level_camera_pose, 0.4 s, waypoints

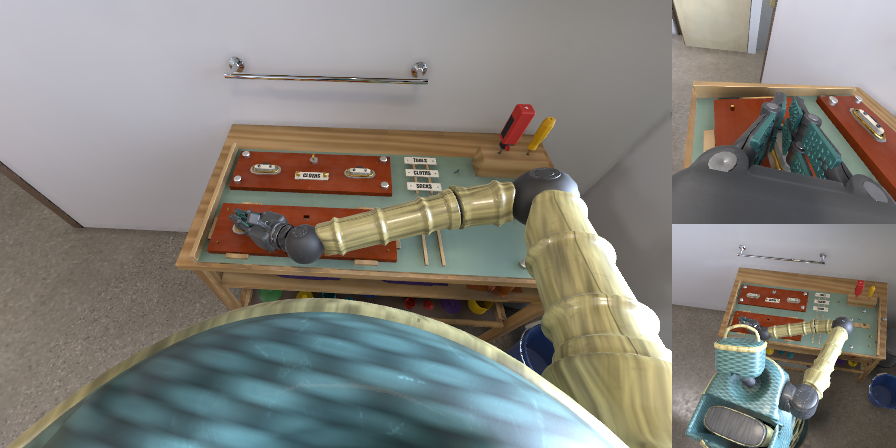R -250 630 448, -79 33 52, 54 -4 84, 8. Base. Camera 700, 0 82 57, 100 0 0
R437657362421533552554496584008 B500500500

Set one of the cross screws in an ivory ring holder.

R438657362421533552554496584020
